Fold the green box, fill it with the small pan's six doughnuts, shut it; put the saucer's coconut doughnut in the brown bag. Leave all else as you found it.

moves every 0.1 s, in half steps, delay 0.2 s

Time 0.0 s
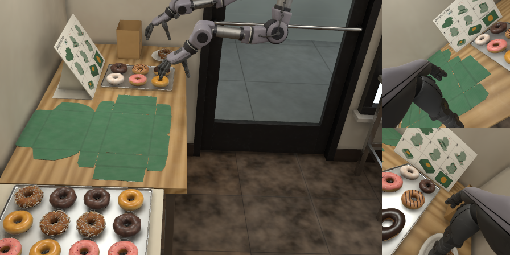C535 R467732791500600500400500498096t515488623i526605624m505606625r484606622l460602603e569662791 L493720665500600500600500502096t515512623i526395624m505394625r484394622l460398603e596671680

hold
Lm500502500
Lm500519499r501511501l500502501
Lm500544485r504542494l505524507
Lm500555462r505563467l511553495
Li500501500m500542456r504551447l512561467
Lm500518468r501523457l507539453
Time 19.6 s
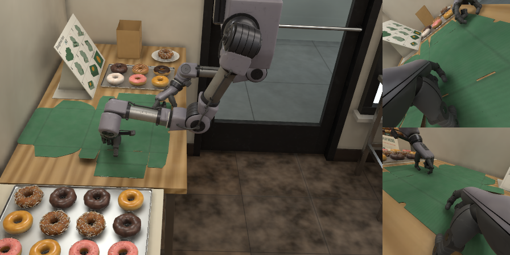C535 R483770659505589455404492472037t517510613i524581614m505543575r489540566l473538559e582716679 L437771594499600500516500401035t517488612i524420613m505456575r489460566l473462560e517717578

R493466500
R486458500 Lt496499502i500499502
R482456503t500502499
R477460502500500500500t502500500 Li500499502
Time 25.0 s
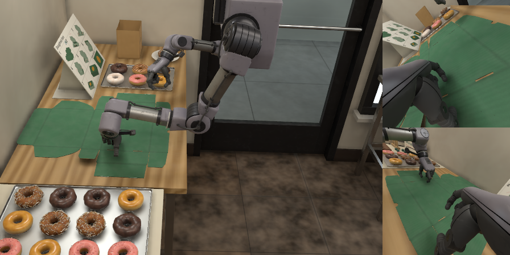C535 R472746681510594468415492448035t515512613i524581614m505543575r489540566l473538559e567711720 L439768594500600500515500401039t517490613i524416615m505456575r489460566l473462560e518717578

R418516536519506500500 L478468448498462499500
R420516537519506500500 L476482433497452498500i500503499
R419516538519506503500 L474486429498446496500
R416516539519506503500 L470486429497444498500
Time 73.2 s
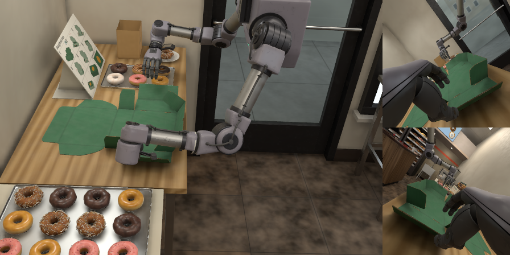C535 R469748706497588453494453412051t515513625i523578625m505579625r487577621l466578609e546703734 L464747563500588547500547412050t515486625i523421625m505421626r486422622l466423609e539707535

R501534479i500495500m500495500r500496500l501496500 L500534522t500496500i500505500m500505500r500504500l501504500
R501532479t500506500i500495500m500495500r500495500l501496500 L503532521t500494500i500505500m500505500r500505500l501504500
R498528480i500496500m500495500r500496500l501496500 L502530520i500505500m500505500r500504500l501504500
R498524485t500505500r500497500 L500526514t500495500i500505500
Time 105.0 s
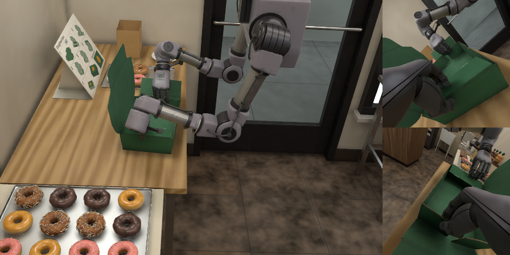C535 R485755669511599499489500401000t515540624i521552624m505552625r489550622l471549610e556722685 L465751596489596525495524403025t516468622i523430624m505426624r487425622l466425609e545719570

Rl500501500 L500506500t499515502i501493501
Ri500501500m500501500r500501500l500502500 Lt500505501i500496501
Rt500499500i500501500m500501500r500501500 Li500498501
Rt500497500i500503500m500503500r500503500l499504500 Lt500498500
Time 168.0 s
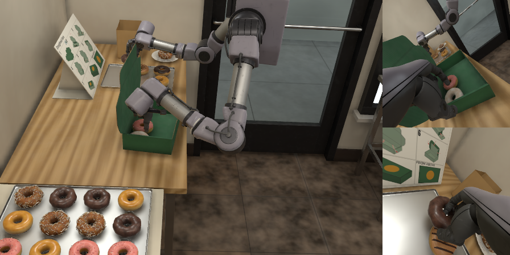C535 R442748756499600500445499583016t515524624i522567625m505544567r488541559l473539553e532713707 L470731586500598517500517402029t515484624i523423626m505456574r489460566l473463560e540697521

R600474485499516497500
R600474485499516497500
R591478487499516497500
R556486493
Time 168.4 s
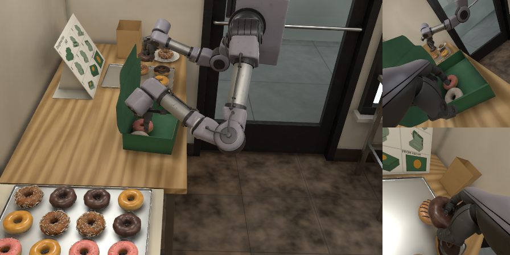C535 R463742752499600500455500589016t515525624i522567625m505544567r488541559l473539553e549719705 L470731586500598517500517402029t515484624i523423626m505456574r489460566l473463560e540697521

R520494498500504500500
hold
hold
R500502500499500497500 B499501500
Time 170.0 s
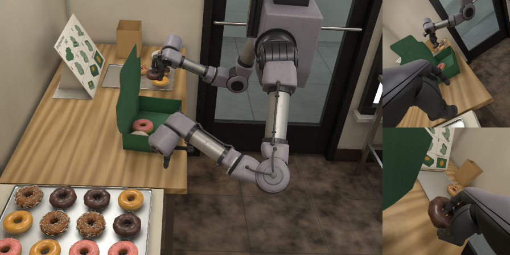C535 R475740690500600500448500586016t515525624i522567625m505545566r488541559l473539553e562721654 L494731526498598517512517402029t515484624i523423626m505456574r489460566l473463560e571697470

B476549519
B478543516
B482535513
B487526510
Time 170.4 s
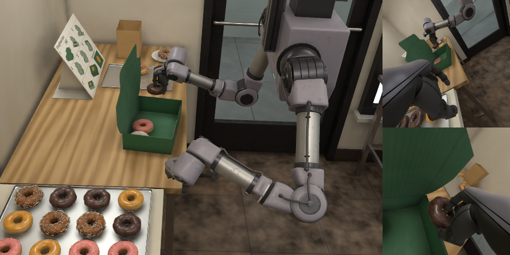C535 R479740661500600500443500582016t515525624i522567625m505545566r488541559l473539553e569721631 L508731499497598517517517403029t515484624i523423626m505456574r489460566l473463560e588697447

B492517507
B496507503
R498498503
hold
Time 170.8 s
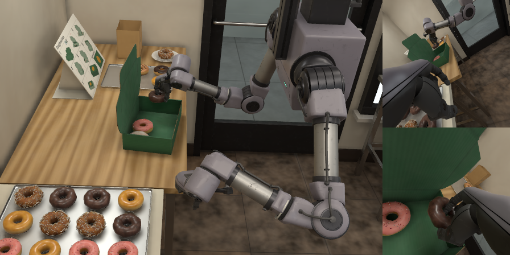C535 R481740650500600500441500581016t515525624i522567625m505545566r488541559l473539553e572721622 L513731488496598517519517403029t515484624i523423626m505456574r489460566l473463560e595697439

hold
hold
hold
hold
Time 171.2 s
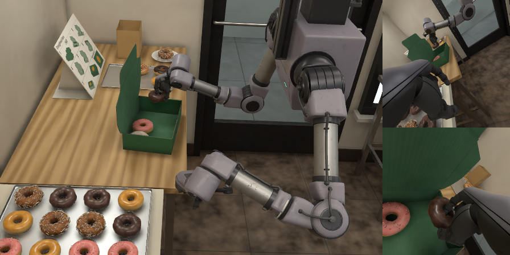C535 R481740651500600500442500581016t515525624i522567625m505545566r488541559l473539553e571721622 L513731489496598517519517403029t515484624i523423626m505456574r489460566l473463560e595697439

R461518501
R426538500
R433558500500498500500
R465572499
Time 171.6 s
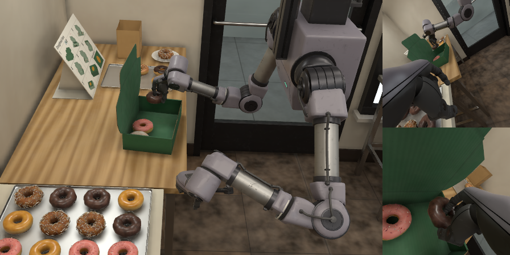C535 R473744651500600500442500581016t515525624i522567625m505545566r488541559l473539553e565719621 L513731489496598517519517403029t515484624i523423626m505456574r489460566l473463560e595697439

R491578499
R498570499
R500556500
R502546501t500502500i500497500
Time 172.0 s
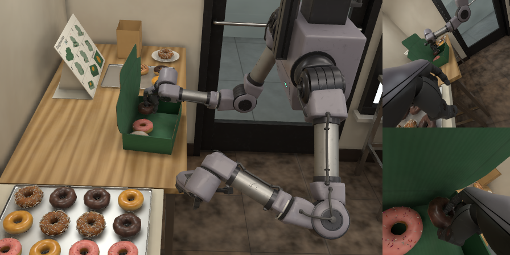C535 R469760651501600500441501581016t515525624i522567625m505545566r488541559l473539553e564719620 L513731489496598517519517403029t515484624i523423626m505456574r489460566l473463560e595697439

R502528501t500501500i500499500
R500512500t500499500i500501500
R498500499
R500492500t500499500i500501500
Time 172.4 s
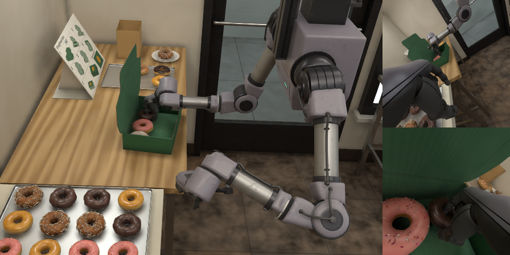C535 R469766651500600500441500581016t514525624i522567625m505545566r488541559l473539553e564719619 L513731489496598517519517403029t515484624i523423626m505456574r489460566l473463560e595697439

R500472500t500499500i500501500
R500448500
R500420500t500496500i500504500
R500404500498504499500t500498500i500502500m500499504r500499503l500499503
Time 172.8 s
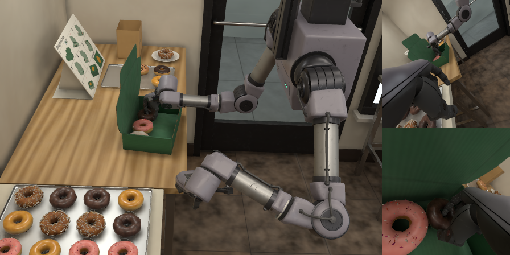C535 R469760651500600500441500581018t514524624i522569625m505545566r488541559l473539553e564719620 L513731489496598517519517403029t515484624i523423626m505456574r489460566l473463560e595697439

R506416502486518491500t501495500i501505500m500499505r500499505l500499504
R512438503476532485500t501493500i501506500m500500506r500499506l500499505
R508468503481524488500m500500504
R504488500i500504500m500500503l500500502
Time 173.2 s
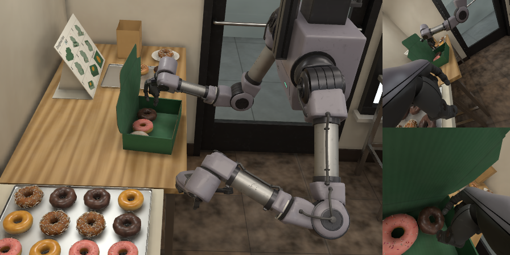C535 R470743651504599491451510587026t515519624i523574625m505544571r489540563l473538557e558717622 L513731489496598517519517403029t515484624i523423626m505456574r489460566l473463560e595697439

R503500499499502497500r500500501
Rm500500501
B501499500
R500500500 B503494497
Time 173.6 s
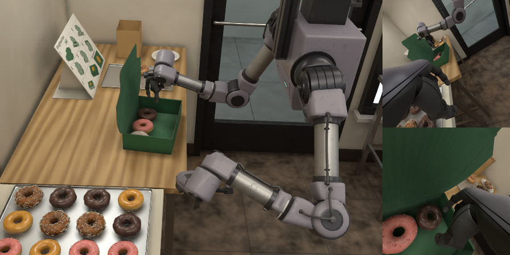C535 R471742651506599488456514588031t515515624i523578625m505544574r489540566l473538559e556716623 L513731489496598517519517403029t515484624i523423626m505456574r489460566l473463560e595697439

B507484491
B512472484
B517461478
B520452474
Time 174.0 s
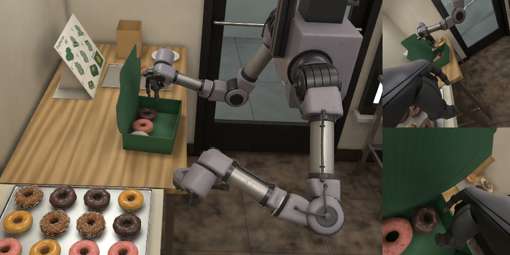C535 R471742660506599487458514590032t515514624i523578625m505544574r489540566l473538559e555716630 L509731497497599517517517403029t515484624i523423626m505456574r489460566l473463560e589697446

B523446470
B525442468
B525441467
B524442469
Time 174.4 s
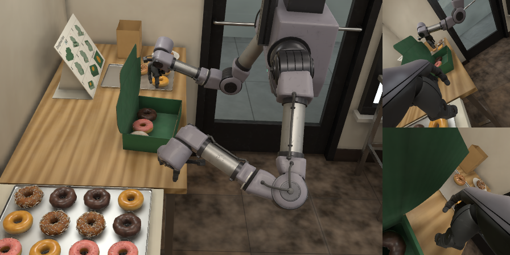C535 R470742694505599487466514593032t515514624i523578625m505544574r489540566l473538559e551716657 L494731529498598517508517402029t515484624i523423626m505456574r489460566l473463560e569697470

B522446471
B520452473
B516462478
B513471484
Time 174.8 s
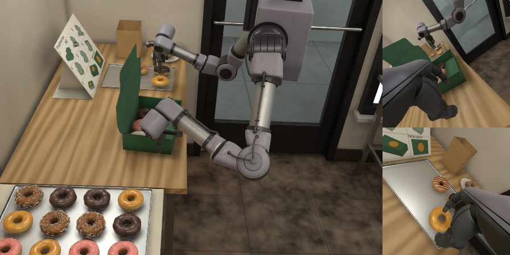C535 R472741730503599487474514596032t515514624i523578625m505544574r489540566l473538559e550716684 L481731563500598518500518402029t515484624i523423626m505456574r489460566l473463560e551697497

B508483491
B503493496
hold
hold
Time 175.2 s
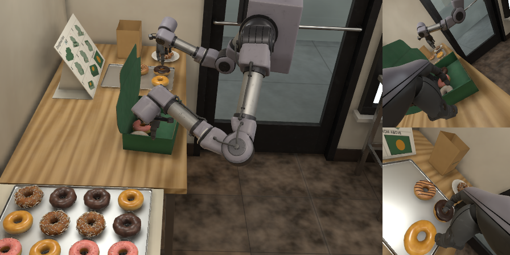C535 R474741742503599486478514596032t515514624i523578625m505544574r489540566l473538559e551716695 L477731575501598517496517402029t515484624i523423626m505456574r489460566l473463560e545697507

hold
hold
hold
hold
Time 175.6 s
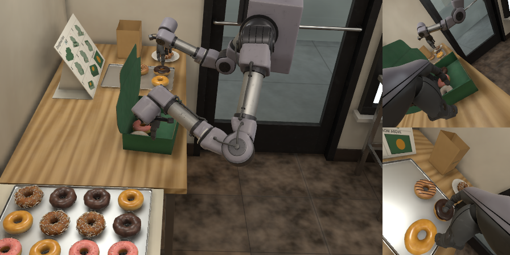C535 R474742741503599486478514596032t515514624i523578625m505544574r489540566l473538559e551716694 L478731574501598517496517402029t515484624i523423626m505456574r489460566l473463560e545697507

R491546499t500501500
R485590498t500502500i500499500
R487594494t500503500i500498500
R490576496t500505500i500495500m500500498r500500498l500500498
R494560501t500502500i500498500m500500501r500500501l500500501
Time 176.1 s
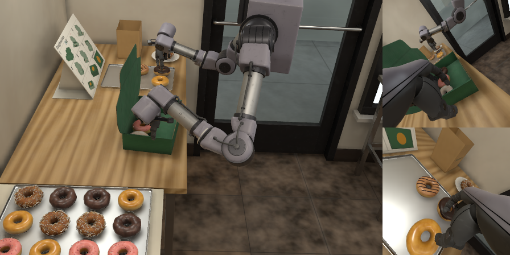C535 R472754741504599486478514596030t515516624i523578625m505544574r489540566l473538559e551716692 L478731574501598517496517402029t515484624i523423626m505456574r489460566l473463560e545697507

R499546502t500499500m500500501r500500501l500500501
R500526500t500504500i500496500m500500499r500501500l500500501
Rt500500501i500499500m500500501r500501500
Rm500500501r500500501
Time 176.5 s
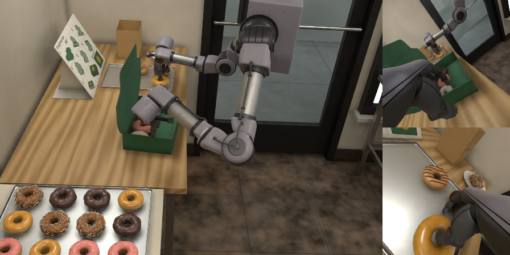C535 R471765741503599486478514596027t515518624i523575625m505544574r489540566l473538560e551716691 L478731575501598517496517402029t515484624i523423626m505456574r489460566l473463560e545697507

Rt500504500i500496500m500500499r500500499l500500499
Rt500502500i500499500m500500499r500499500l500500501
Rt500505500i500496500m500500499l500500501
Rt500505500i500496500m500500501
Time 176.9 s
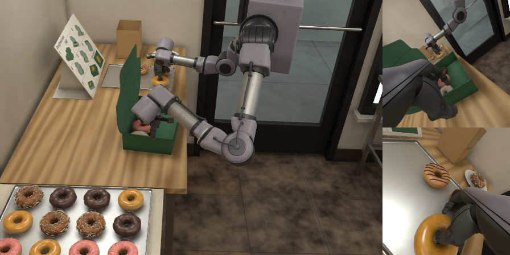C535 R471766741503599486478514596022t515520625i523571625m505544574r489540566l473538559e551716691 L478731575501598517496517402029t515484624i523423626m505456574r489460566l473463560e545697507

hold
Rt500501500i500499500
Rt501505499i500496499m500500499r500501499l500500498
Rt501506499i500495499m500500497r500500497
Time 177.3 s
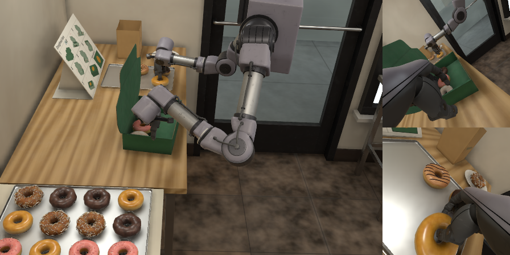C535 R471766741503599486478514596018t515523625i522569626m505544574r489540566l473538560e551716691 L478731574501598517496517402029t515484624i523423626m505456574r489460566l473463560e545697507

Rt501507499i500494499l500500497
Rt500506499m500500497r500500497
Rm500500497r500500497l500500498
Rm500500497l500500498
Rt501506499m500500497r500501498l500500498
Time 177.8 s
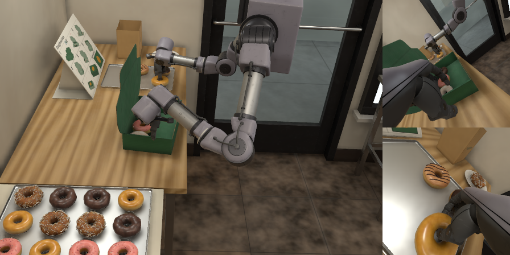C535 R471766741503599487478514596017t515524625i522568626m505544570r489540562l473538557e551716691 L478731574501598517496517402029t515484624i523423626m505456574r489460566l473463560e545697507

R500496500
R500478500m500500498r500501498l500501498
R500454500
R502432501
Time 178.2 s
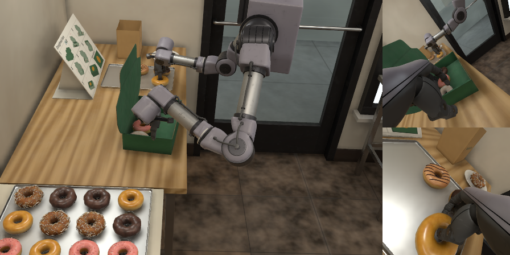C535 R471764741503599486478514596017t515525624i522568626m505544567r488541560l473538555e551716691 L478731574501598517496517402029t515484624i523423626m505456574r489460566l473463560e545697507

R506416502500502500500
R512408503
R517414504498502499500
R512448503
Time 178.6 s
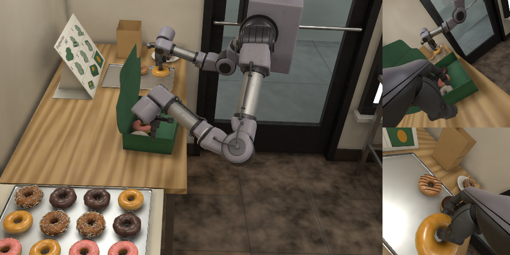C535 R473747741502599487478513597016t515525624i522568626m505544566r488541559l473539553e551716693 L478731574501598517496517402029t515484624i523423626m505456574r489460566l473463560e545697507

R504484500
hold
hold
B499501500
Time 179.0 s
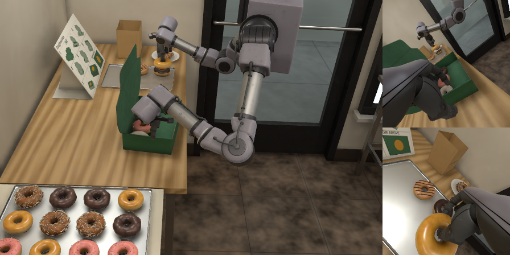C535 R474740741503599486479514597016t515525624i522568626m505544566r488541559l473539553e550715695 L478731574501598517496517402029t515484624i523423626m505456574r489460566l473463560e545697507

B497505503
B493513509
B488522516
B483531522
Rt501506499i500493499 B478539528
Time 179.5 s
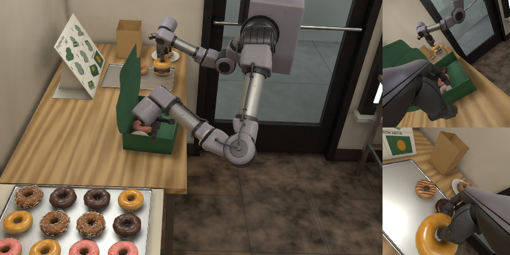C535 R473740736503599486477514596016t515525624i522568626m505544566r488541559l473539553e550715688 L480731569500598518498518402029t515484624i523423626m505456574r489460566l473463560e550697500

B474546533
B471551536
B468555539
B467556540
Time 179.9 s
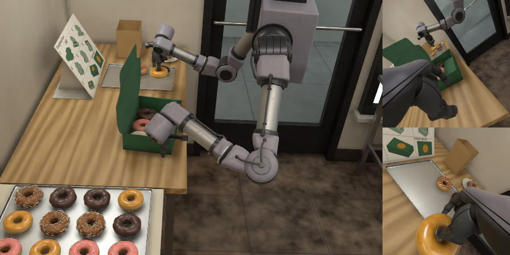C535 R470740707505599487469514594015t515525624i522567626m505544566r488541559l473539553e551715664 L491731541499598517507517402029t515484624i523423626m505456574r489460566l473463560e569697477

B467557541
B467557541
B468554539
B471550536
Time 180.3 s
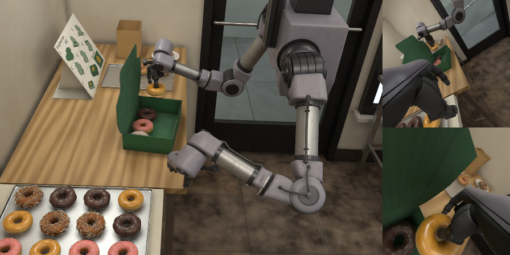C535 R470740665506599487457514589015t515525624i522567626m505544566r488541559l473539553e555715633 L512731503496598517519518403029t515484624i523423626m505456574r489460566l473463560e597697449

B474546533
B478540529
B482532523
B486525518
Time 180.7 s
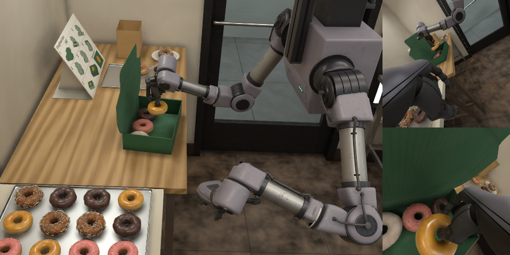C535 R474741629508599488448514584015t515525624i522567626m505544566r488541559l473539553e562715608 L533731472495598517529517406029t515484624i523423626m505456574r489460566l473463560e622697430

B491516511
B496507505
hold
hold
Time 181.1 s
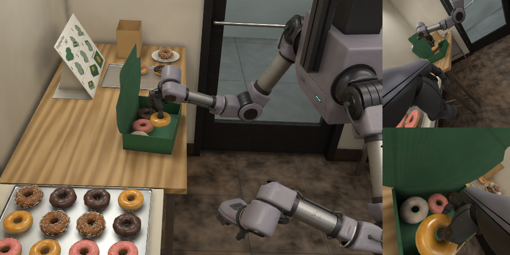C535 R478741613508599488444514582015t515525624i522567626m505544566r488541559l473539553e565715599 L544731460494598516534517407029t515484624i523423626m505456574r489460566l473463560e632697423

hold
hold
hold
hold
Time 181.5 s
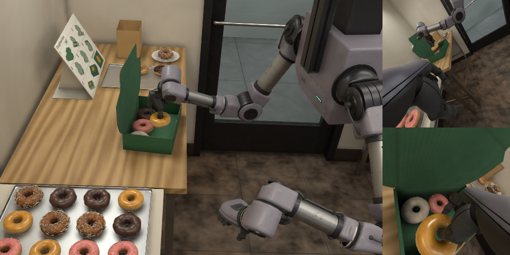C535 R477740614508599488444514582015t515526624i522567626m505544566r488541559l473539553e565715599 L543731460494598516534517407029t515484624i523423626m505456574r489460566l473463560e632697423

R498544499
R497588498500502500500
R500598496
R499584497
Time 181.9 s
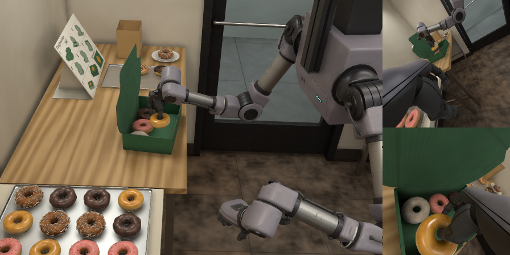C535 R477747614508599488444514582015t515526624i522567626m505544566r488541559l473539553e567716598 L543731460494598516534517407029t515484624i523423626m505456574r489460566l473463560e632697423

R500566500
R502552501t501504499i500496499
R500530500t500501500i500499500
R500510500t500499500i500501500
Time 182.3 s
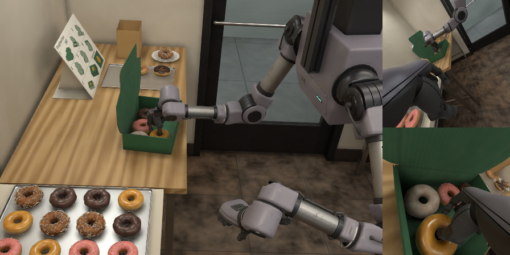C535 R477764613508599488445514582015t515526624i522567626m505544566r488541559l473539553e569717597 L543731460494598516534517407029t515484624i523423626m505456574r489460566l473463560e632697423

hold
R500494500t500499500i500501500
R500478500t500499500i500501500
R500458500
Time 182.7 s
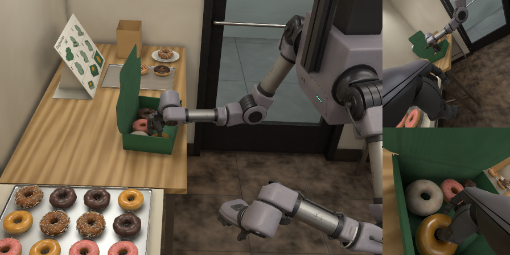C535 R477766613508599488445514582017t515524625i522568626m505544566r488541559l473539553e569717597 L543731460494598516534517407029t515484624i523423626m505456574r489460566l473463560e632697423

R499436502t500496500i500504500
R499424502t500499500i500501500m500500504r500499503l500499503
R499414502t500496500i500503500m500500506r500499505l500499504
R502418501501498498500t500494500i500505500m500500506r500499506l500499505
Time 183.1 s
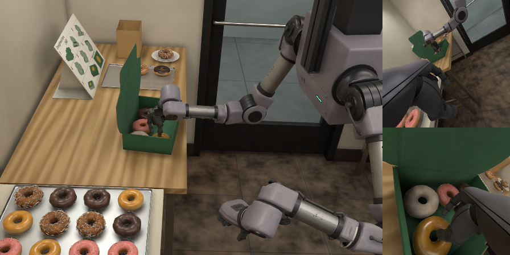C535 R477755613507599488445514582020t515522625i523571626m505544566r488541559l473539553e568717598 L543731460494598516534517407029t515484624i523423626m505456574r489460566l473463560e632697423

R502446501t500493500i501507500m500500504
hold
Rr500500501l500500501
Rm500500501r500500501
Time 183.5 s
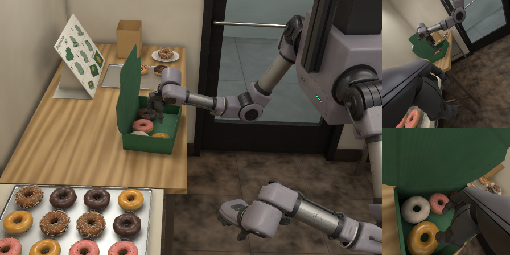C535 R477741614508599489444514582029t515516625i523576626m505543573r489540565l473537559e565715599 L543731460494598516534517407029t515484624i523423626m505456574r489460566l473463560e632697423

R500500500 B500499500
B502495498
B504488494
B507480489
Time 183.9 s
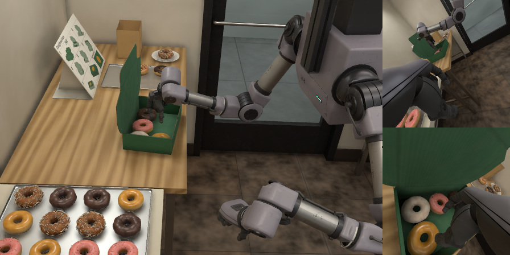C535 R477742614508599489444514582031t515515625i523578626m505543574r489540566l473537559e565715600 L543731461494599516534517407029t515484624i523423626m505456574r489460566l473463560e631697424

B510471485
B513464481
B515457478
B516450474
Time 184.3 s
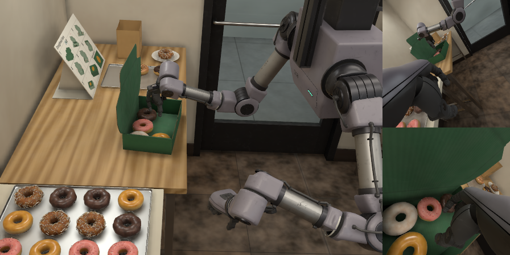C535 R474742631508599488448514584031t515515625i523578626m505543574r489540566l473537559e561715613 L533731475495598517529517406029t515484624i523423626m505456574r489460566l473463560e620697434

B518444471
B519441470
B520437468
B521435467
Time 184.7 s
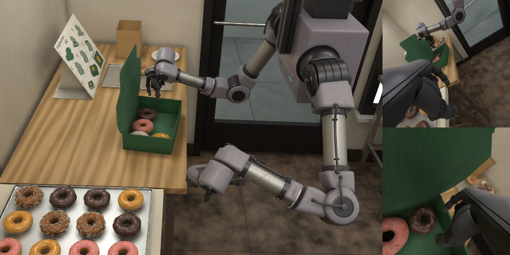C535 R471742666507599488455514588031t515515625i523578626m505543574r489540566l473537559e556715640 L517731505496598517521517404029t515484624i523423626m505456574r489460566l473463560e599697457

B521433465
B521433465
B521434466
B520439469
